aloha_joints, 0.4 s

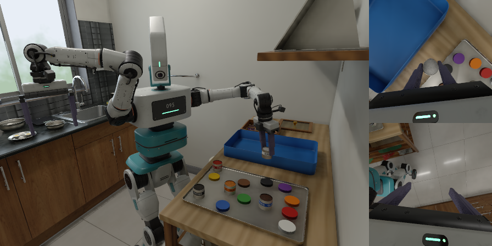R joints 136 -4 65 106 38 97 64, 139 -507 359, 0 0 -100, 0 -100 0, 128. L joints 101 50 -97 94 -92 95 -67, 509 318 131, 7 16 -98, 94 -34 1, 49. Torso joints 331. Base. Camera 1034 -586 614, -76 57 -32, 61 79 -3
[1.771, 0.881, -1.691, 1.643, -1.610, 1.654, -1.173, 0.38, 2.376, -0.074, 1.138, 1.857, 0.657, 1.693, 1.111, 1.00, 0.331, 0.000, 0.000, 0.000]

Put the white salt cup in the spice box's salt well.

[1.790, 1.180, -1.681, 1.827, -1.634, 1.691, -1.261, 0.34, 2.376, -0.074, 1.137, 1.858, 0.657, 1.693, 1.110, 1.00, 0.331, 0.000, 0.000, 0.000]
